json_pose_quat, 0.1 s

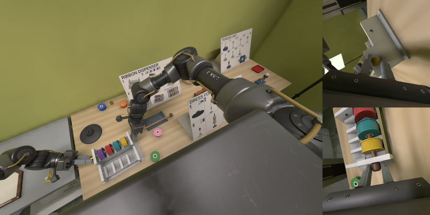R 397 12 94, -26 39 -88, 96 6 -26, 26. L 378 255 88, -34 -87 -36, 66 5 -75, 25. Base. Camera 116 -31 738, 51 -25 -83, -44 -90 0
{"right": {"position": [0.397, 0.012, 0.094], "rotation": [0.235, -0.684, -0.689, -0.047], "gripper": 0.026}, "left": {"position": [0.378, 0.255, 0.088], "rotation": [0.077, 0.401, 0.719, -0.563], "gripper": 0.025}, "base": [0.000, 0.000, 0.000]}

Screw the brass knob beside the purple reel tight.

{"right": {"position": [0.397, 0.012, 0.095], "gripper": 0.012}, "left": {"position": [0.378, 0.253, 0.089], "rotation": [0.123, 0.437, 0.714, -0.534], "gripper": 0.012}}
